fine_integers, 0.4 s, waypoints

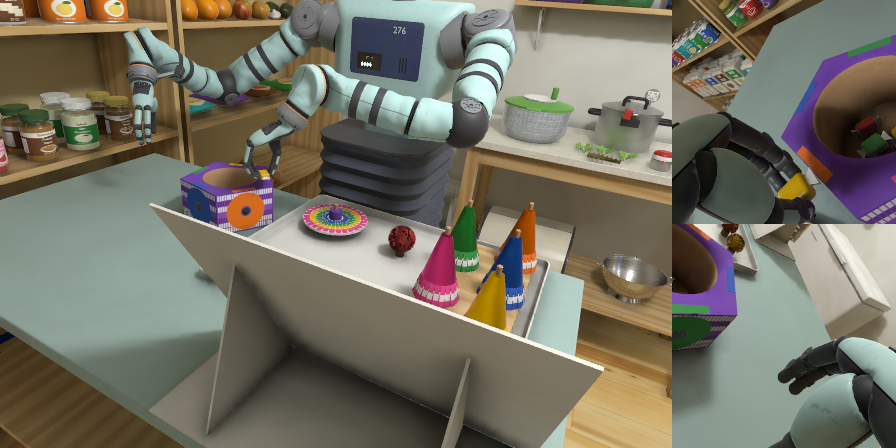R 488 -383 155, -1 0 -100, 79 62 -1, 66, tips 13 0 105, 18 78 106, 3 78 106. L 469 -70 134, -5 -5 -100, -80 60 0, 16, tips 13 -25 105, 18 -53 105, 3 -53 105. Base. Camera 1159 483 470, -78 -43 -45, -50 86 6
48751,-38319,15505,-13704,-28208,121,6581,1280,-27,10487,1816,7799,10556,323,7828,10584,46903,-6970,13432,13743,-27539,402,1587,1261,-2490,10491,1818,-5323,10522,291,-5350,10506,0,0,0

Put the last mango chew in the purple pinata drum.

48744,-38327,15502,-13700,-28208,109,6583,1295,17,10475,1813,7820,10554,326,7849,10584,45124,-15795,11899,12938,-27517,731,113,1373,-3363,10230,1785,-4775,10373,310,-5063,10389,-1,0,1
